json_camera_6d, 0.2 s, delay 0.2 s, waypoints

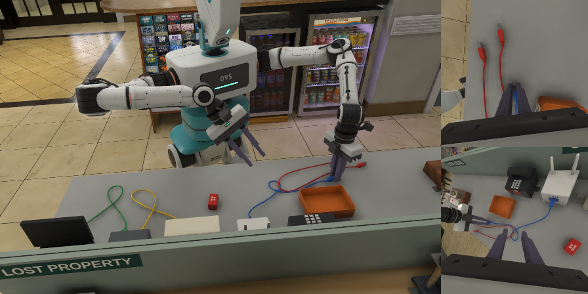R 109 33 960, 61 70 37, -77 63 9, 39. L 414 106 1101, 5 81 59, 40 52 -75, 11. Base. Camera 762, -5 -81 -59
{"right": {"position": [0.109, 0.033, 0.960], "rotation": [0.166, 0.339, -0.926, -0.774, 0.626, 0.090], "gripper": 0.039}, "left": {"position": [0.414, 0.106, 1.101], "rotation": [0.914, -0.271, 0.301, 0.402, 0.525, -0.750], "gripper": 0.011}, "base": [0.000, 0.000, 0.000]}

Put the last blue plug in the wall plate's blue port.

{"right": {"position": [0.109, 0.033, 0.959], "rotation": [0.172, 0.341, -0.924, -0.777, 0.624, 0.085], "gripper": 0.039}, "left": {"position": [0.402, 0.082, 1.076], "rotation": [0.917, -0.268, 0.295, 0.396, 0.522, -0.756], "gripper": 0.000}, "base": [0.000, 0.000, 0.000]}
